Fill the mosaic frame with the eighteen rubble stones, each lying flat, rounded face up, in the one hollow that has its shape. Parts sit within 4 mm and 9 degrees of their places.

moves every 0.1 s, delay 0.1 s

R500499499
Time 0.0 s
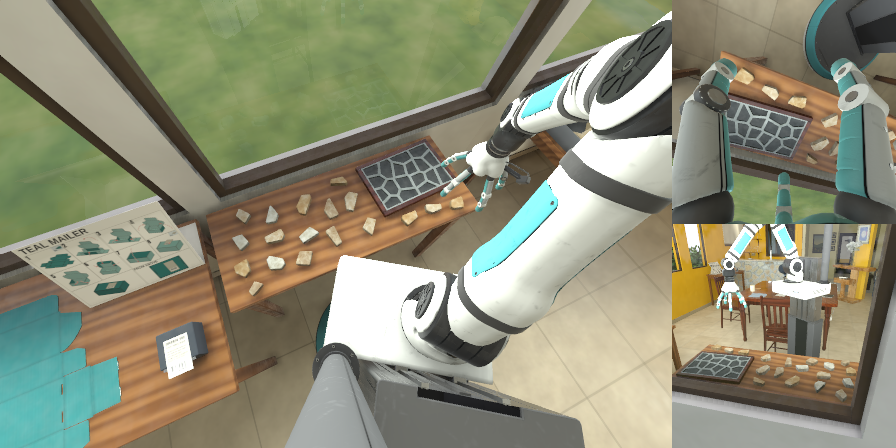C566 R599665360500600500401500516158t500410647i585472647m553573647r447573647l415472647e568531295

Ri502499499l498499499
Ri510497495l490497495
Ri519494489l481494489
Ri518494489l482494489
Ri516495489l484495489
Ri512496491l488496491
Ri507498494l493498494
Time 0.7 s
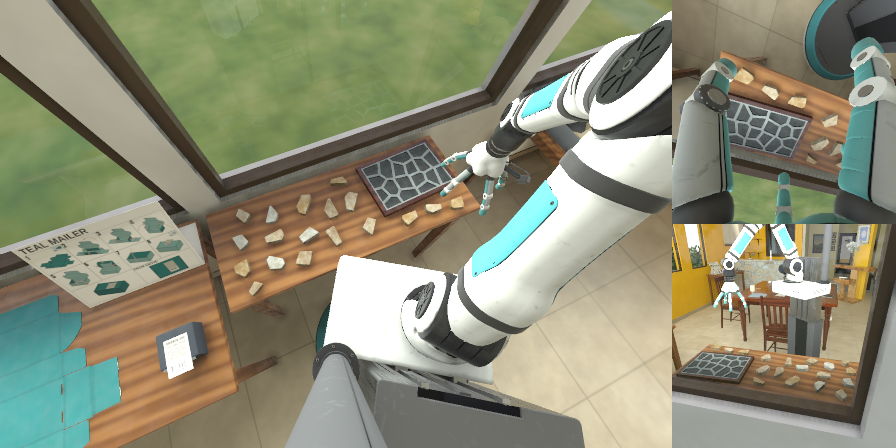C566 R599665360500600500401500516158t500410647i606465634m553573647r447573647l394465634e568531295

Ri504499496l496499496
hold
B501499504
B502497514
B504494527
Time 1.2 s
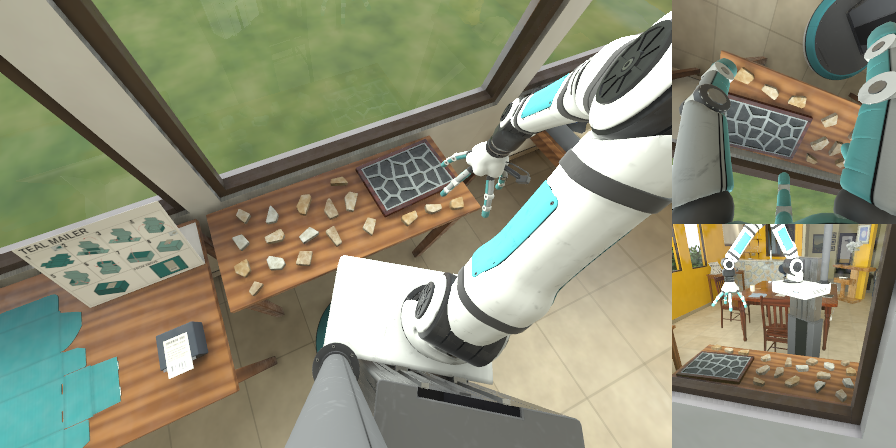C566 R599665360500600500401500516158t500410647i612464629m553573647r447573647l388464629e568531296

B505492540
B507490552
B509488562
B510486569
B511485573
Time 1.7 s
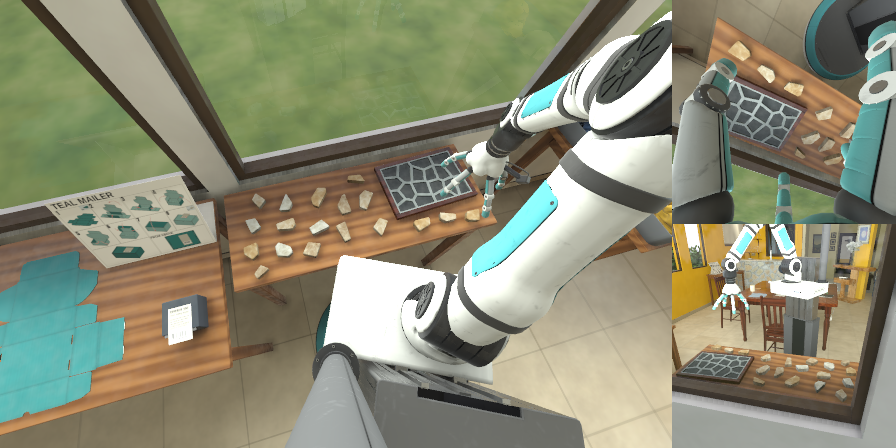C566 R599665360500600500401500516158t500410647i612464629m553573647r447573647l388464629e568531297

B511485574
B511486573
B510487569
B509488562
B507489553
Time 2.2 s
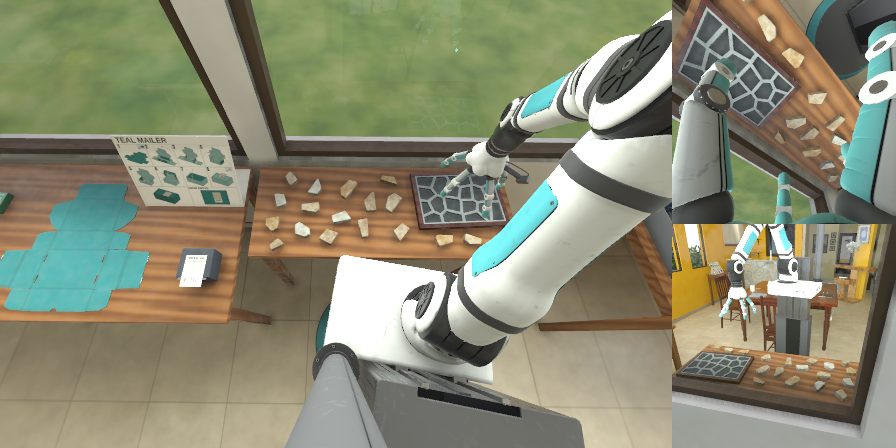C566 R599666360500600500401500516158t500410647i612464629m553573647r447573647l388464629e568531296

B506491542
B504494529
B502497515
hold
hold
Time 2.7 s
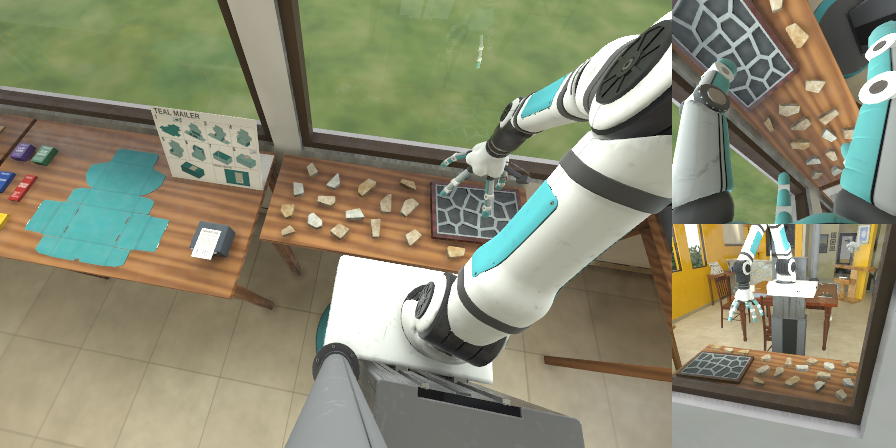C566 R599666360500600500401500516158t500410647i612464629m553573647r447573647l388464629e568531295

hold
hold
hold
R500501499
R500507498e500508500
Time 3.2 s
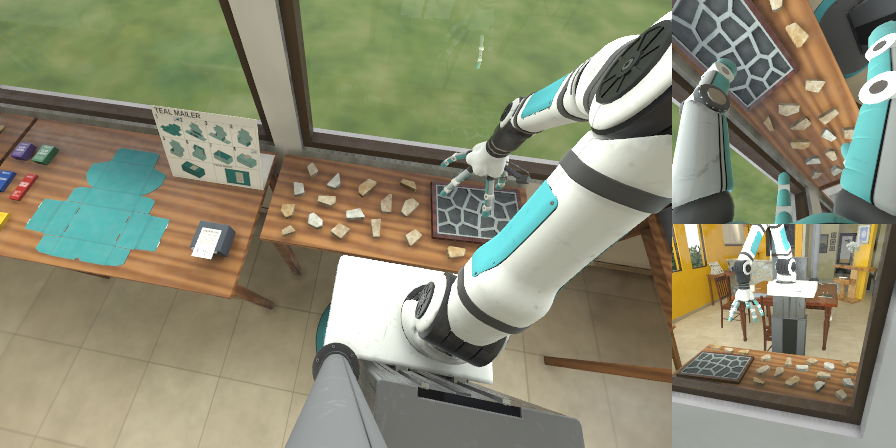C566 R599666360500600500401500516158t500410647i612464629m553573647r447573647l388464629e568531296

R500515498e500516499
R500521499e500522501
R500525499e502523503
R500524499e501522502
R501521499e500521501
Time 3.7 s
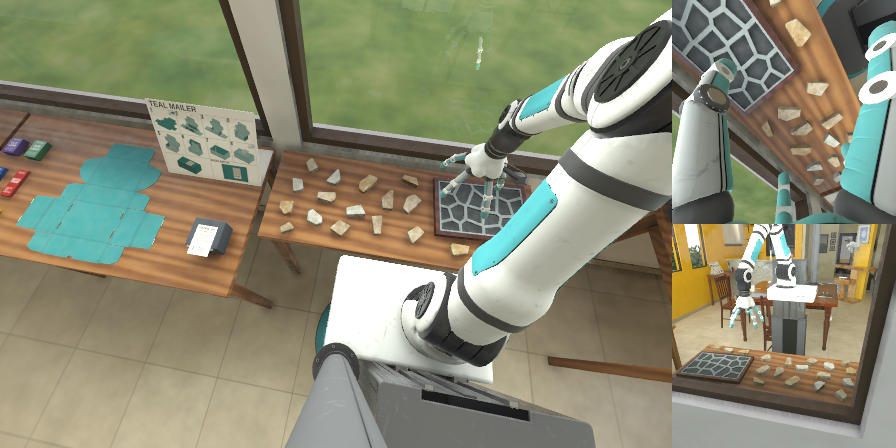C566 R599667360500600499401500516158t500410647i612464629m553573647r447573647l388464629e569531297

R501518499e500520499
R500519499e500520500
R500519499e500520500
R500519499e500520500
R500518499e499520499
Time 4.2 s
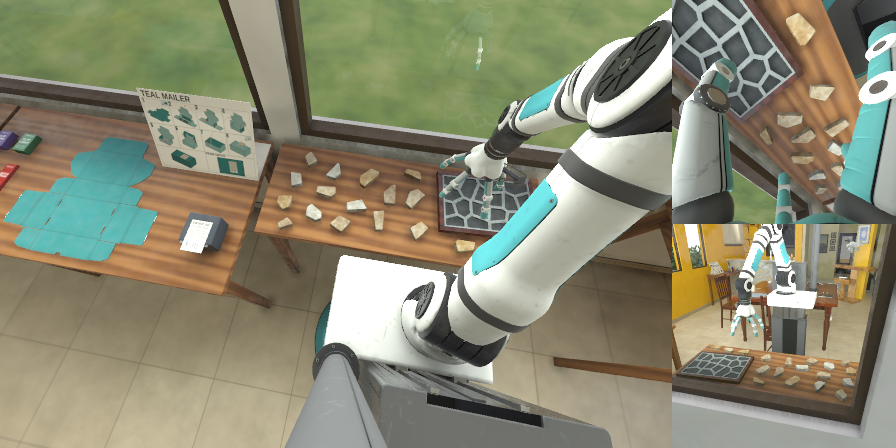C566 R599667360500600500401500516158t500410647i612464629m553573647r447573647l388464629e569531297

R500514499e498519496
R500507499e498512496
hold
hold
hold
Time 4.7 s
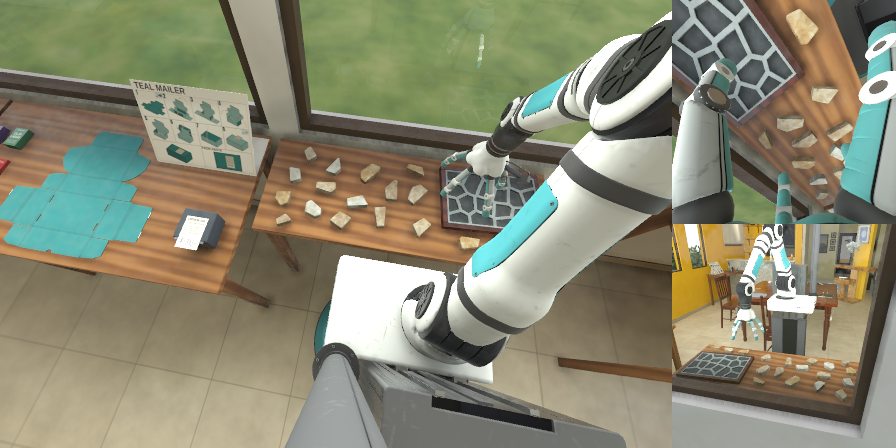C566 R599665360500600500401500516158t500410647i612464629m553573647r447573647l388464629e568531295

hold
R500501499500501500500t500501500
R498503500500502500500t500504500m498497500r502497500
R496507502500503500500t500508500m496494500r504494500
R495511504500504500500t500510500m494492500r506492500
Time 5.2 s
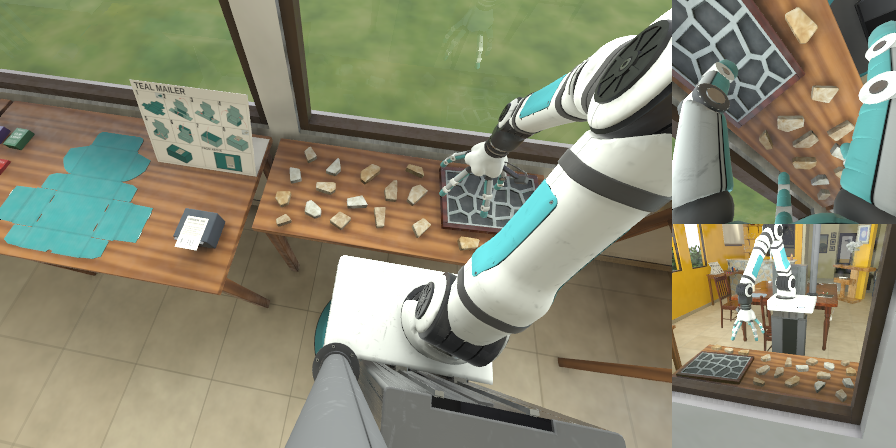C566 R598667361500600500402500519156t500414647i612464629m551570647r449570647l388464629e568531297

R494512505501505500500t500510500m494491500r506491500
R493513505501506500500t500508500m494491500r506491500
R492513504500506500500t500506500m494491500r506491500
R493513505500506500500t500505500m493491500r507491500
R493513505500506500500t500505500m493491500r507491500
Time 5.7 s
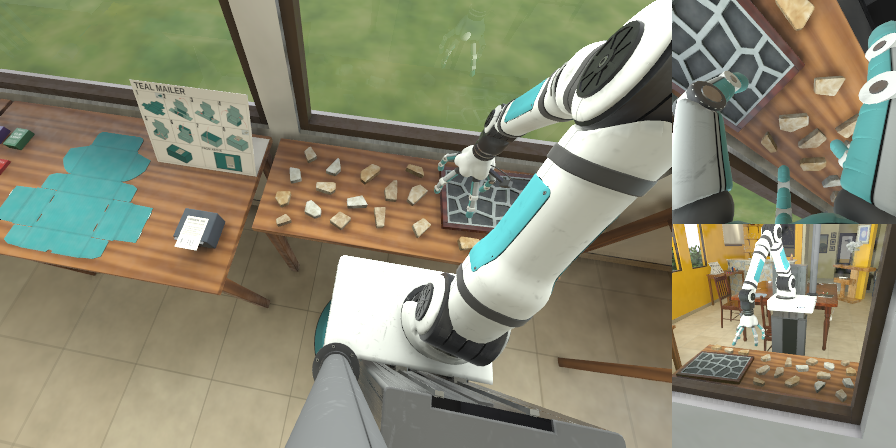C566 R595674364500600500404500528128t500426647i612464629m542558647r458558647l388464629e569534302

R493513505500506500500t500506500m493491500r507491500
R493513505501505500500t500507500m493491500r507491500
R493512505501505500500t500508500m493491500r507491500
R493512505500506500500t500509500m493491500r507491500
R493513506500506500500t500509500m493491500r507491500
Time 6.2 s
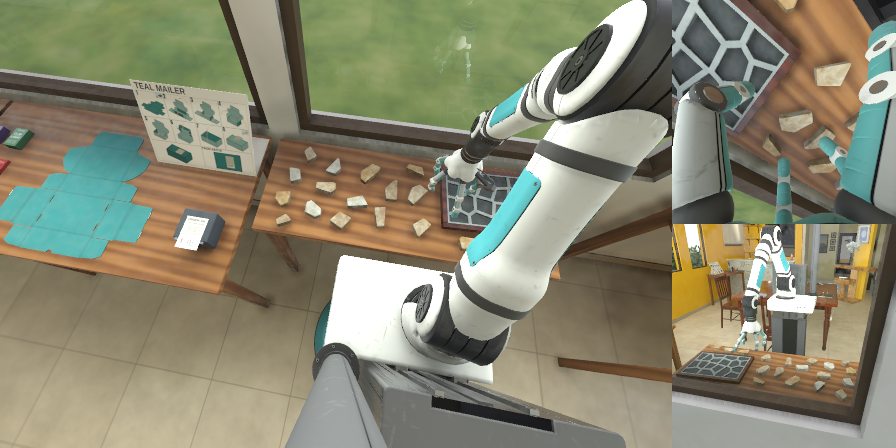C566 R591682368500600500408500540096t500438647i612464629m531543647r469543647l388464629e569539309

R493513505500506500500t500509500m493490500r507490500
R493513505501506500500t500508500m497495500r503495500
R493513505501506500500t500509500m497495500r503495500
R493513505500506501500t500510500m498497500r502497500
R493512505500506501500t500511500
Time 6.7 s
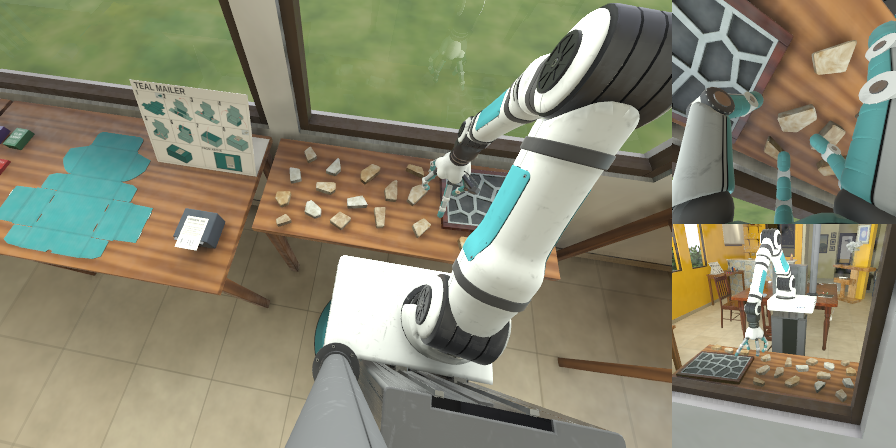C566 R587689371500600500413500550072t500452647i612464629m525534647r475534647l388464629e569543315

R493512505500505500500t500504499m497496499r503496499
R493512505501505500500t500511497i499500502m493490497r507490497l501500502
R493513505501506500500t500503500i501500500m500499500r501500500l499500500
R493513505500506500500t500506499i499500501m498498499r502498499l501500501
R493513505500506500500t500498501i500499500m503505501r497505501l500500499
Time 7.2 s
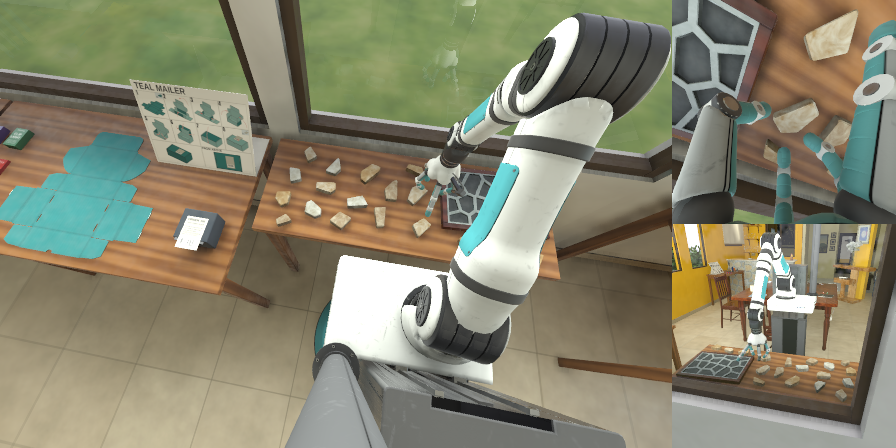C566 R583696374500600500418500558056t500462646i613463629m521528646r479528646l387463629e568547319

R493513506500506500500i500499500l500499500
R493513505500505500500i501500499l499500499
R493512505501505500500
R493512505501506500500
R494512505500506500500i502500498l498499498
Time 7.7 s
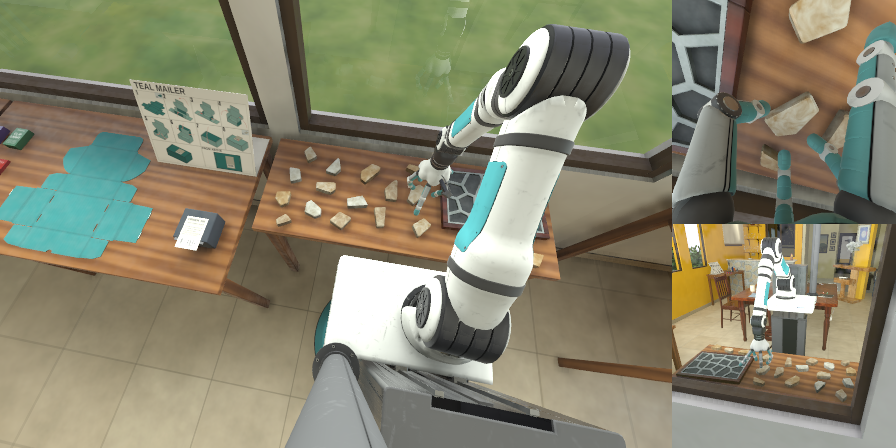C566 R579704377500600500426500567063t500460646i611464631m523532646r477532646l390465632e566554326

R494512504500505500500i503499497
R496508503501503500500
R498504501500502500500l498499498
R499501500l499500499
hold
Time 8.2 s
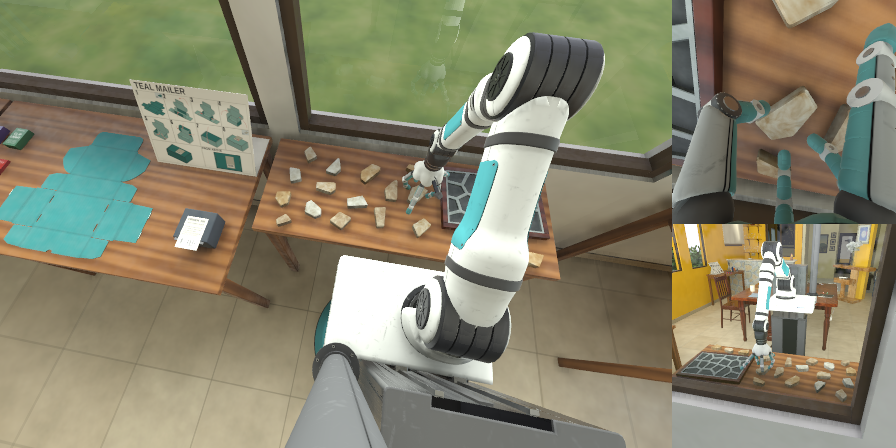C566 R576708379500600500430501571063t500460646i611464630m523532646r477532646l387463629e565557329

hold
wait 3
R501499498
R501498498
hold
hold
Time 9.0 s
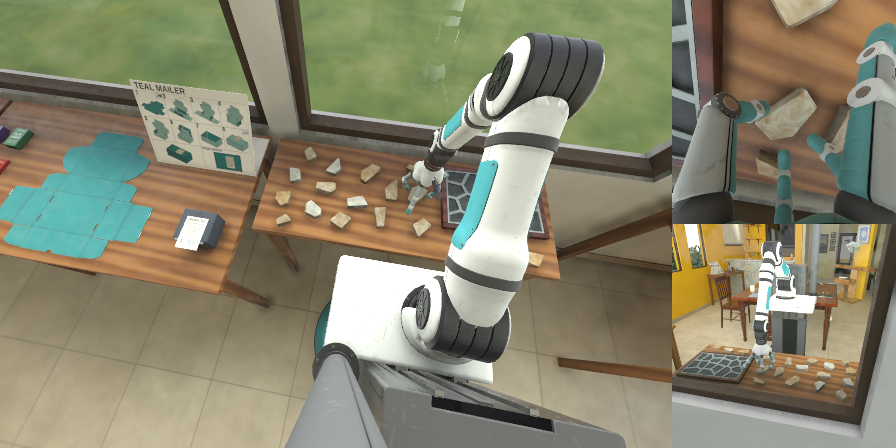C566 R576708379500600500430501571063t500460646i612464630m523532646r477532646l389464631e566557329

hold
R500507500t500503500i501499499m498497500r501497500
R500514500t500504500m498496500r502496500
R501514500t500504500m498496500
R501509500t500504500i501500499m497496500r503496500
R500505499t500504500m497497500r503497500
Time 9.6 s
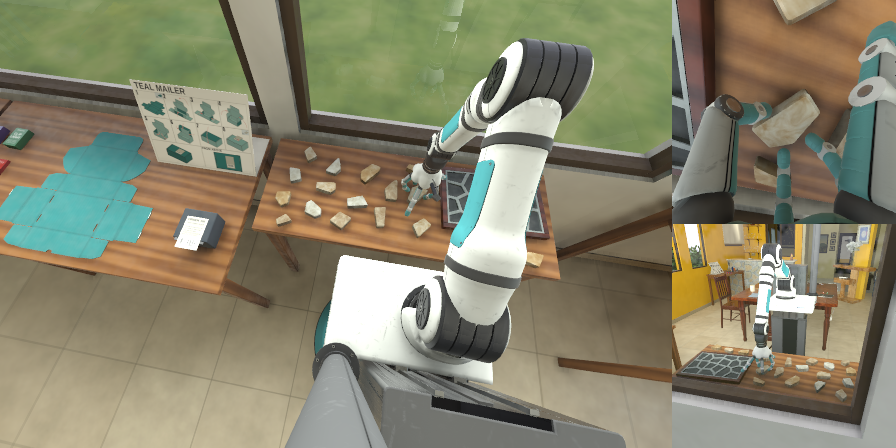C566 R576712379500600499430501571056t500464646i612463630m521529646r479529646l389464631e566560331

R500501499t500504500m497497500r503497500
Rt500504500m497496500r503496500
Rt500499500
Rm499499500r499500500
Rt500507498i501500499m497496498r503495498l500500499
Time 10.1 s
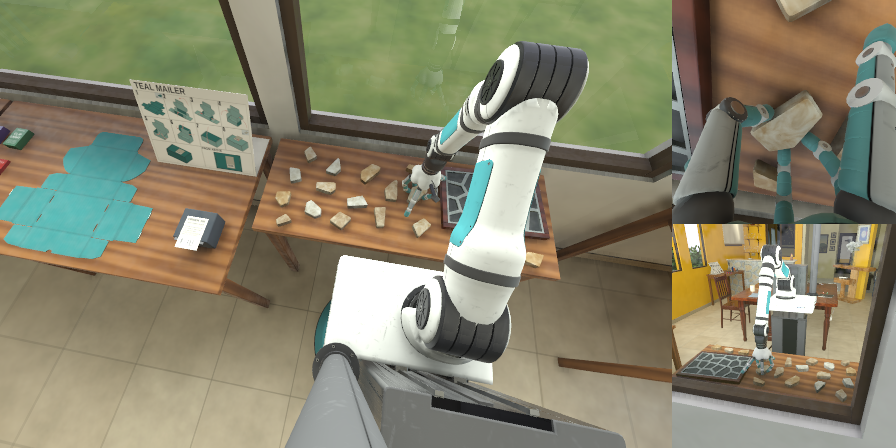C566 R576714379500600500430501571048t500466647i611464631m518525647r481526647l389464631e566561332

Rt500515494i498501502m494492495r507491495l502501502
Rt500519492i495502504m491487493r510487493l505502505
Ri493502506l506502505
Ri493502505r509487494l506502505
R501497499i494502505l506502504
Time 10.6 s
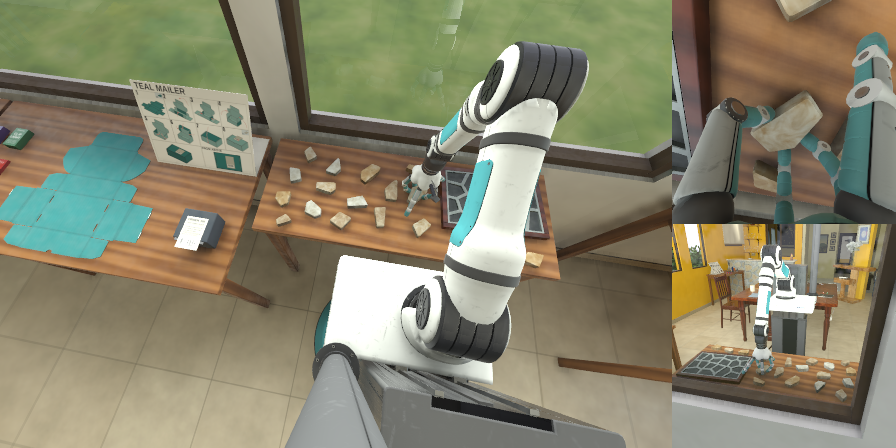C566 R576714379500600500430501571045t500469646i604466637m517524646r482525646l394466635e566562332

R500489499i495502504l506502504
R501479499501502501500i495502504
R507470500501508501500i498501501l506502504
R516467500500517500500l507502504
R528476501499530500500
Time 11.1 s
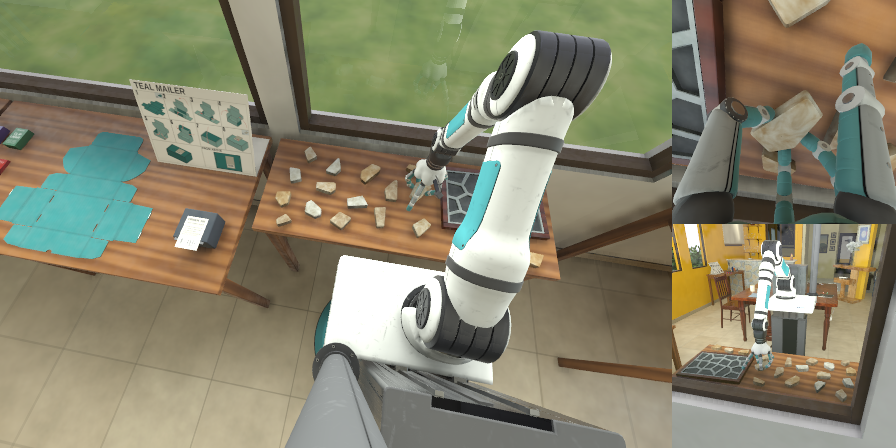C566 R578704379500600501436499577045t500469646i598468641m517524646r483525646l402468641e566556328

R538489502500542500500
R544497503500550500500l504501502
R546499503500553500500
R547499503500554500500
R547499502500554500500l503501501
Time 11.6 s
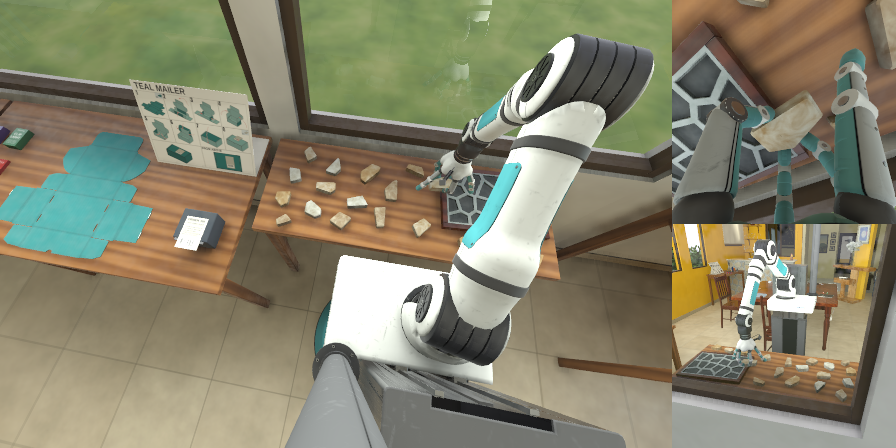C566 R600700381500600500516500599045t500469646i595470643m517524646r483525646l408470644e576555324

R547498503500553500500
R547498503500553500500
R547498503500554499500
R546499502500554499500
R546499502501554499500
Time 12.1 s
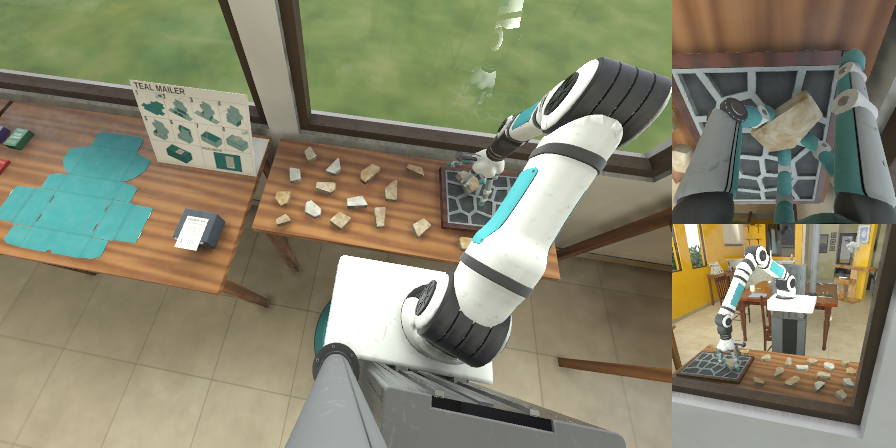C566 R628700384500600499596500529045t500469646i595470643m517524646r483525646l411471645e590564324

R547499503501554499500
R546498503500553500500
R546498503500553500500
R546498502500554499500
R546499502500554499500
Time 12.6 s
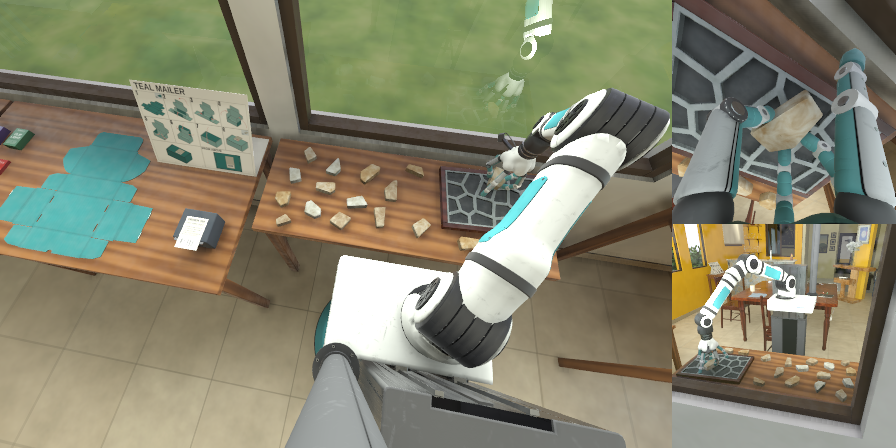C566 R650700386500600499581500442045t500469646i595470643m517524646r483525646l411471645e600573323

R546499503501554499500
R545499503501552499500
R538504502500544500500
R528510501500534500500
R516513500500520499500
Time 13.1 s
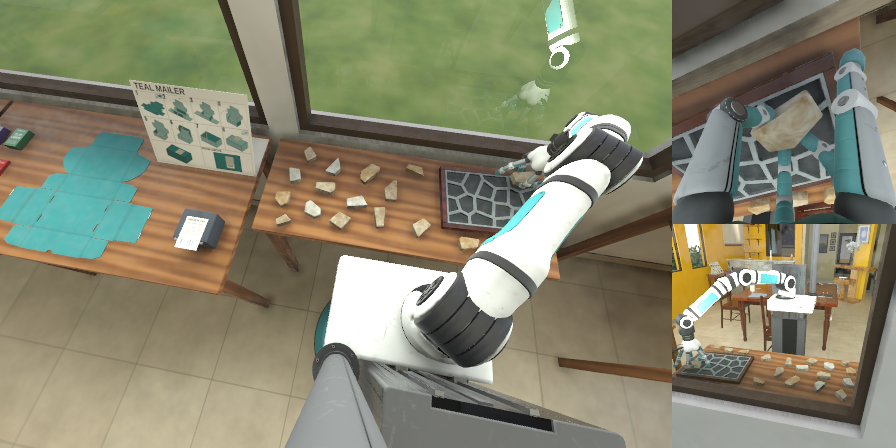C566 R673702387499600499503499400045t500469646i595470643m517524646r483525646l411471645e610592322

R506511500501509499500m491489494r508486493
R501506500
R499501500500500499500
hold
R499498499
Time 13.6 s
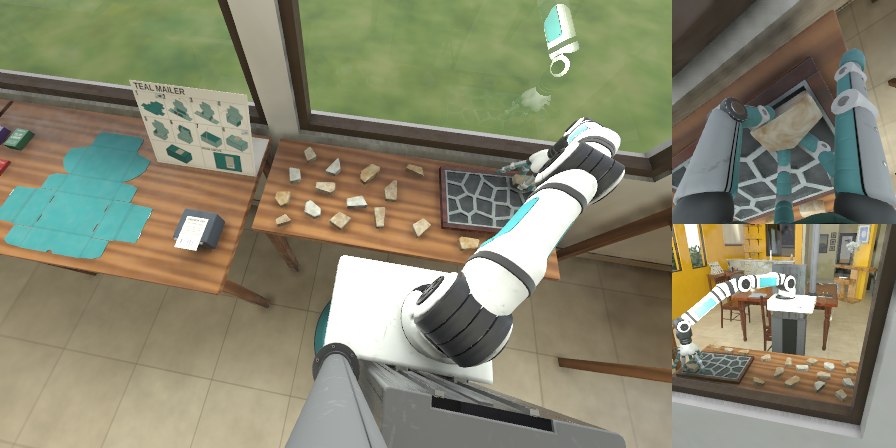C566 R676707388500600499490499400045t500469646i595470643m517524646r482525646l411471645e612601322

hold
hold
R498497500
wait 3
R497500499
R497502500
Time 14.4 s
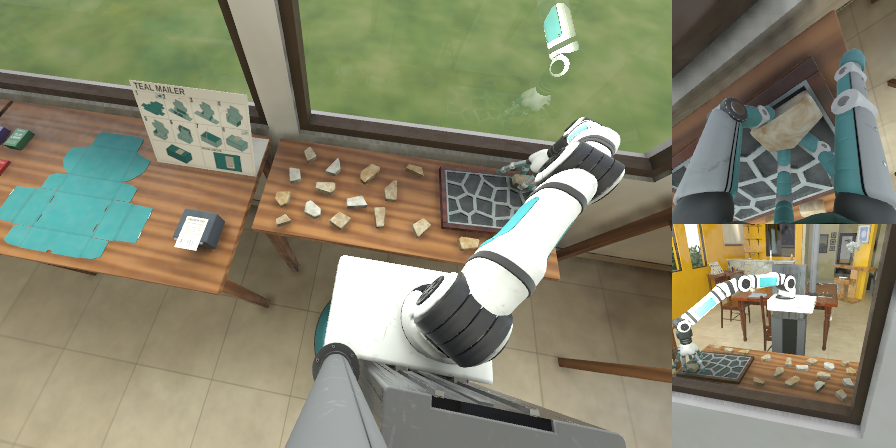C566 R676707388500600500490500400045t500469646i595470643m517524646r482525646l411471645e612600322

R497504500
R498505500
R499504499
R499503499
hold
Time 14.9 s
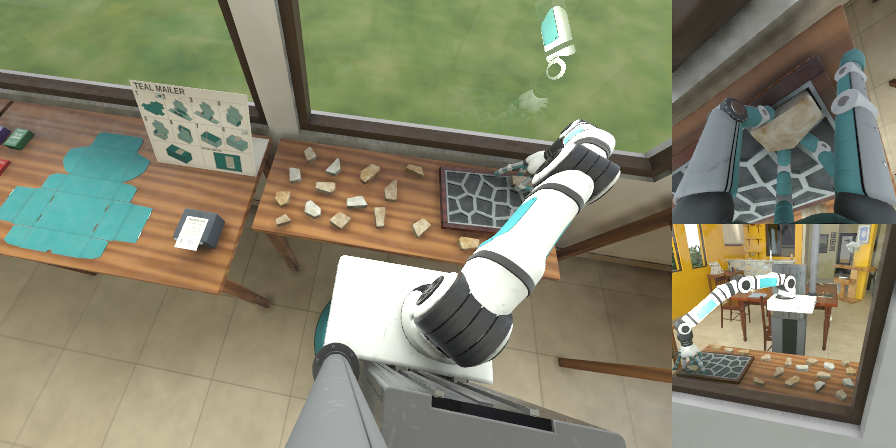C566 R676710388500600499490499400045t500469646i595470643m516524646r482525646l411471645e612602322

hold
hold
Rt500509496i503499498m496494497r505493497
Rt500499500i501500500m500499500r500499500
R499497499m500501500r500501500
R499495499m500501500r499501500
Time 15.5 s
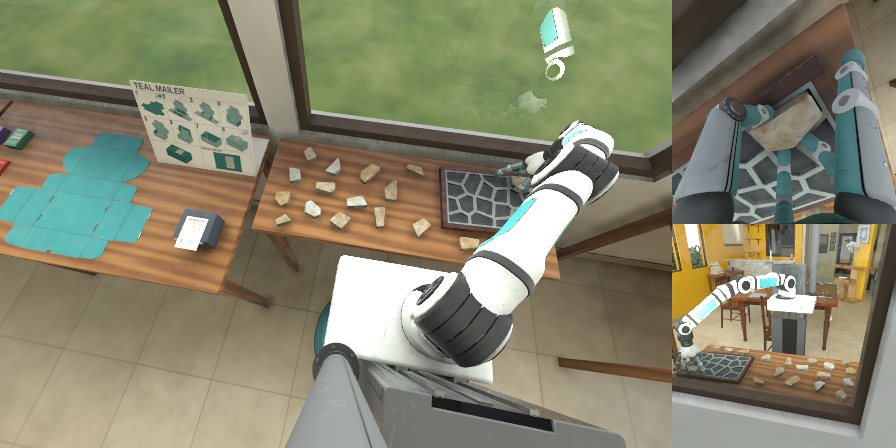C566 R676710388500600500490500400047t500467646i595470644m517525646r482525647l411471645e612603322

R499490499500499500500t500500499m501501500
R497484499500497500500m501501500r499501500l498499499
R486479498500489500500t500499500i503499498m502502500l496499498
R472477497500479500500i510496493m502502500r499502500l486496492
R456484497500466500500i509497494m502502500l484495490
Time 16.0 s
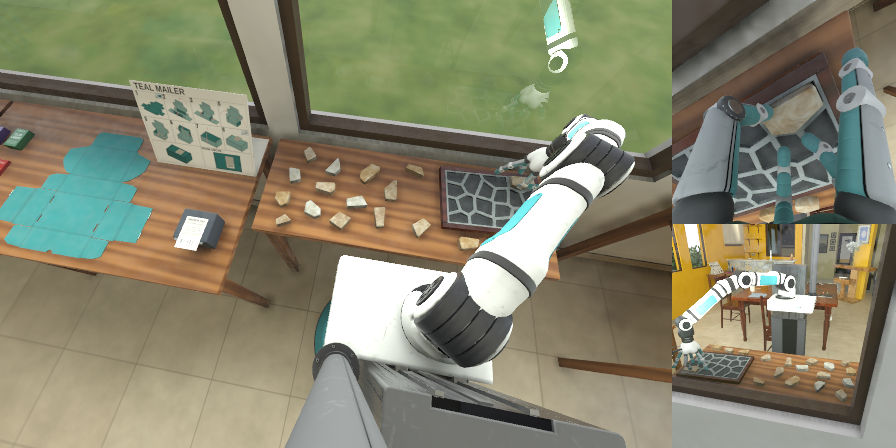C566 R672703388500600500502500400050t500466646i597469642m518527646r481527647l409470644e610595322

R443493498500454500500i508497494r499501500l485495490
R436498500500448500500i506498495m501501500l488496491
R435499502500447500500i505498495
R436499504500447501500t500499500i506498495l495498496
R436499507499446501500i506498495
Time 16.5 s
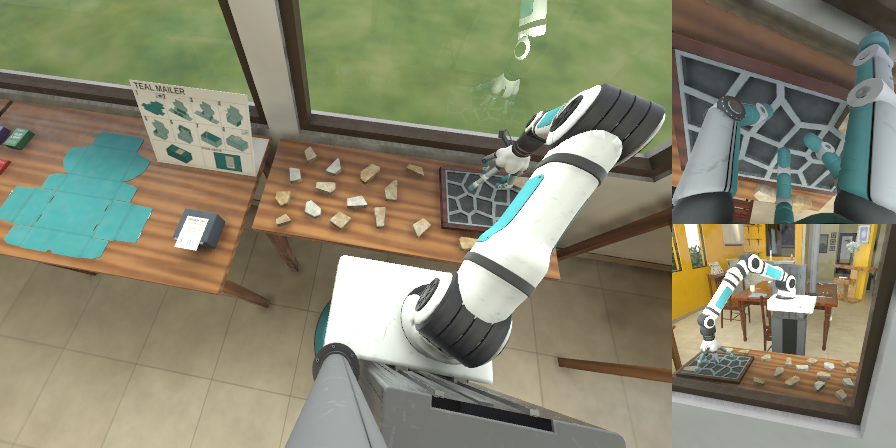C566 R641700388501600500579500439053t500465646i607465634m520528646r480528647l389464631e598572324

R437499510499446500500
R437499512500446500500
R438499515500446501500
R439499518500446501500
R439500520500447501500
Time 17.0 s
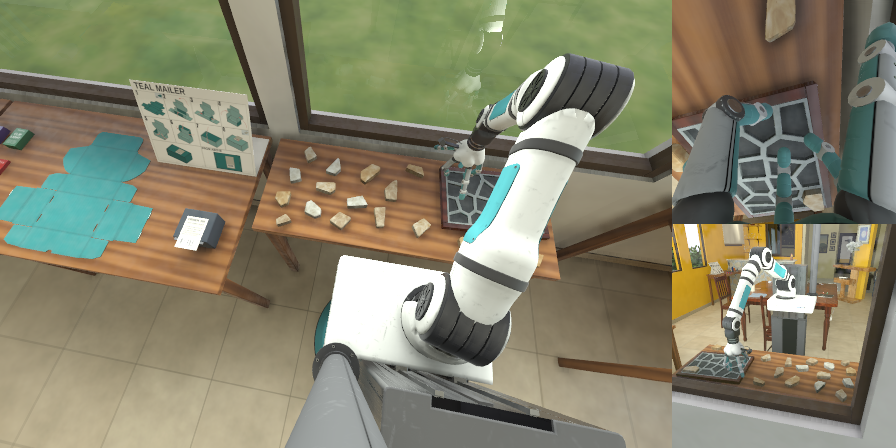C566 R607700395501600500593499535054t500465646i612464630m520528646r480528647l388463629e581564329

R441500522500448501500
R448506521500454501500
R458514518500462500500
R475517511500476500500
R489514505500489501500
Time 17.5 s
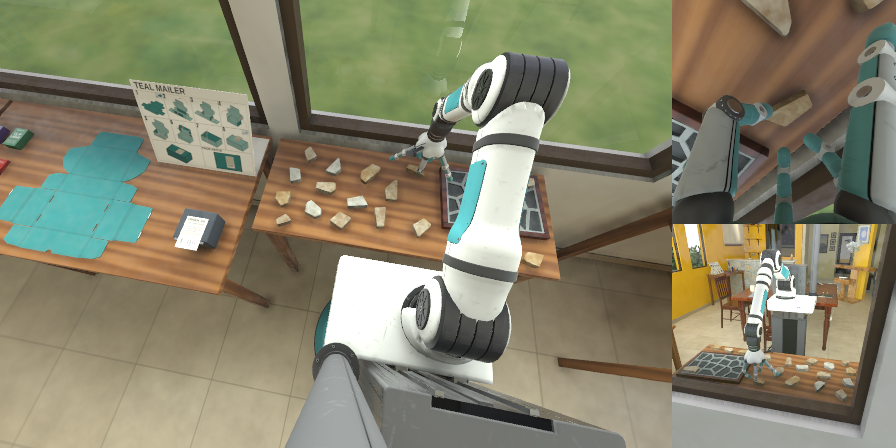C566 R579705405501600500536500593054t500465646i612464630m520528646r480528647l388463630e566567335

R498507501
hold
R501498499501500500500
hold
R500499499
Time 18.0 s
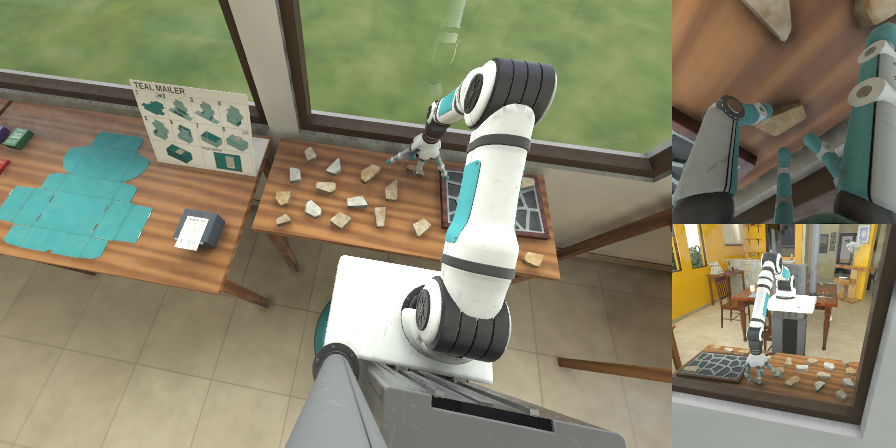C566 R578708406500600500531500595054t500465646i612464630m520529646r480528647l388463630e565570337

hold
hold
R501499499
R502500499
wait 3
R501506498500501500500t500503500m499498500r502497500
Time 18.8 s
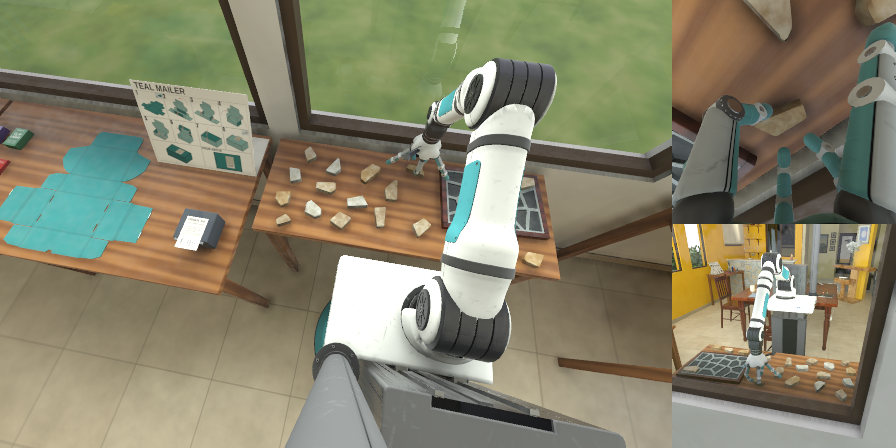C566 R578708406500600500531500595054t500465646i612464630m520529646r480528647l388463630e565571337

R502512498500502500500t500504500m498496500r503496500
R502513499500502500500t500504500
R501510499t500504500m498496500r503496500
R500505499t500504500m497497500r503496500
Rt500504500m497497500r503496500
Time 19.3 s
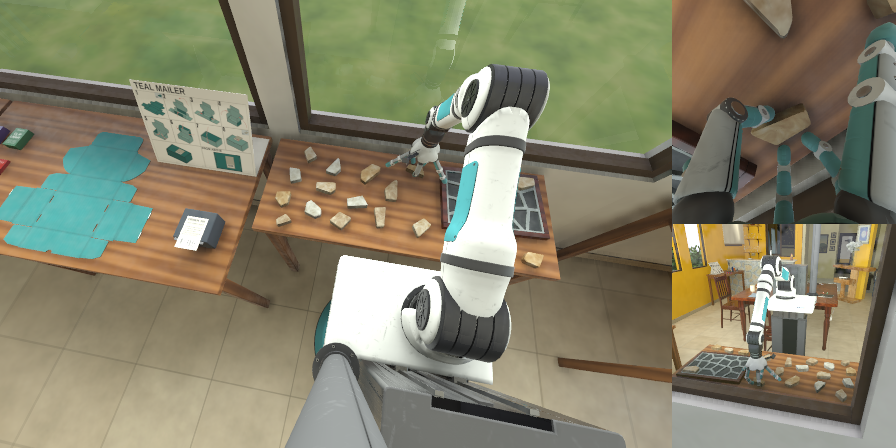C566 R579713406500600500533500594045t500469646i612464630m518525646r482524647l388463630e566574339

Rt500504500m497497500r503496500
Rt500504500m498496500r503496500
Rt500504500m498496500r503496500
Rt500504500m498496500r500499499
Rt500499500m497496500r500500499
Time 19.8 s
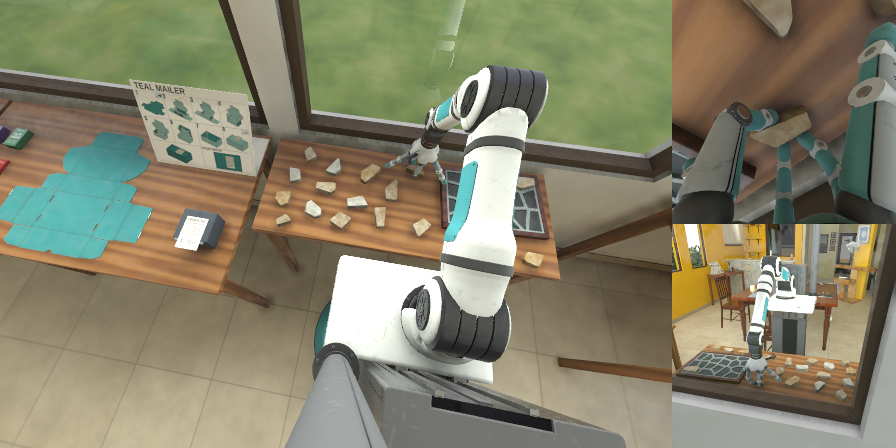C566 R578714406500600500533500594033t500475646i612464630m515520646r486520647l388463630e566575339

Rm497496500
Rt500507497m497496497r504494497
Rt500515494i497501502m495492495r508489495l503501503
Rt500520490i494502505m493489492r510486492l507502506
Rt500517491i492502506r508487493l507503506
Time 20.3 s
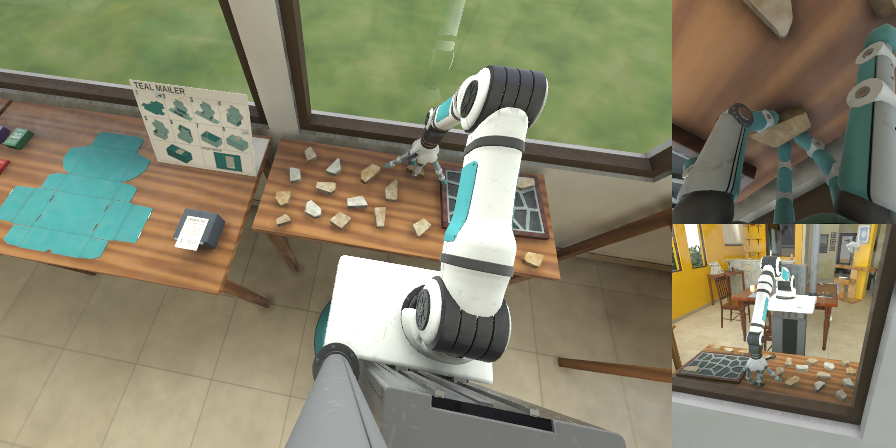C566 R578714406500600500533500594029t500476646i609465632m512518646r488518646l389464631e566575339

Ri495502504m493488493r506486493l507502506
Ri497501502l506502505
R501497499m494488493l506502505
R501489499
R502479498
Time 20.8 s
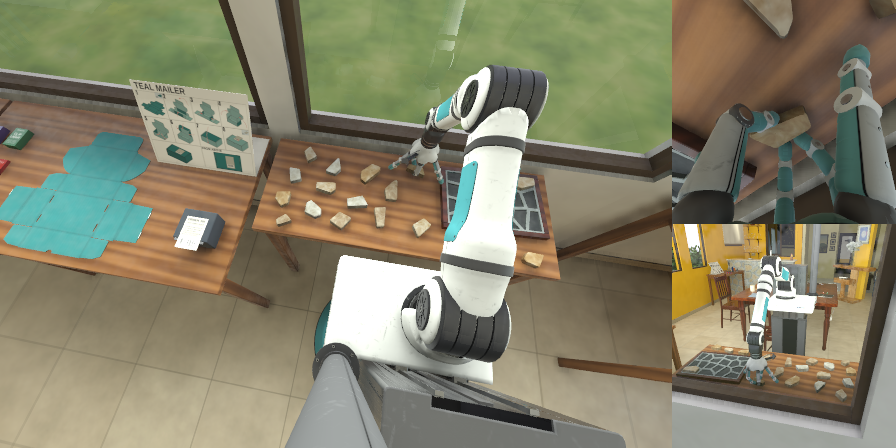C566 R578713406500600500533500594027t500477646i597469642m512517645r489518646l398467639e566575339

R507470494500499500500i503499498m495488494r505486493
R515467487500498500500
R529477477500496500500
R540489467500494500500t500517491m496488494r504485493
R547497462500493501500
